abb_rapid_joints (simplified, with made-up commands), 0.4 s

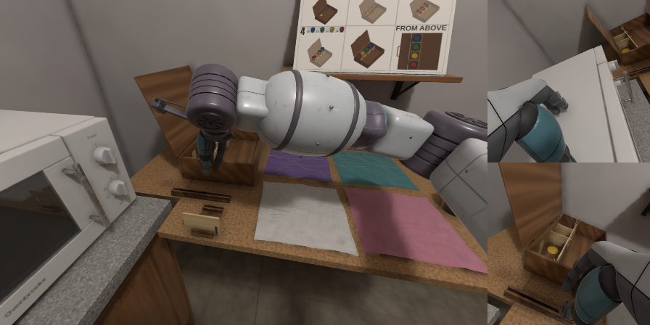R joints 122 36 -77 119 55 -99 103, 714 -17 1040, 9 20 -98, 92 -38 1, 17, tips 21 39 153, 30 76 155, 6 76 154. L joints 45 89 31 128 93 -96 38, 495 428 1213, 0 0 -100, -100 0 0, 119, tips 21 14 152, 30 -130 154, 6 -130 154. Torso joints 357. Base. Head -12 31. Camera 247 -18 1329, 84 -17 -52, -20 -98 0
T_ROB_R: MoveAbsJ [121.7,35.6,-77.2,118.8,55.4,-98.7,103.2], v10, fine, tool0;
T_ROB_R: g_MoveTo 16.6;
T_ROB_R: Set_thumb [21.1,39.3,153.1];
T_ROB_R: Set_index [30.3,76.4,154.9];
T_ROB_R: Set_middle [5.9,76.3,154.4];
T_ROB_L: MoveAbsJ [45.2,88.8,31.1,128.3,93.4,-96.0,37.9], v10, fine, tool0;
T_ROB_L: g_MoveTo 119.0;
T_ROB_L: Set_thumb [21.4,13.5,151.9];
T_ROB_L: Set_index [29.9,-129.6,153.6];
T_ROB_L: Set_middle [5.8,-130.1,154.5];
Set_torso [357.0];
Set_base [0.0,0.0,0.0];
Set_head [-11.6,31.5];

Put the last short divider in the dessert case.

T_ROB_R: MoveAbsJ [123.9,34.1,-80.7,128.1,58.0,-102.7,113.9], v200, fine, tool0;
T_ROB_R: g_MoveTo 16.5;
T_ROB_R: Set_thumb [21.1,39.4,153.1];
T_ROB_R: Set_index [30.3,75.7,155.0];
T_ROB_R: Set_middle [5.9,75.7,154.3];
T_ROB_L: MoveAbsJ [45.4,88.9,31.2,128.2,93.6,-96.2,37.9], v10, fine, tool0;
Set_torso [355.3];
Set_base [0.1,-0.1,0.0];
Set_head [-11.5,31.5];
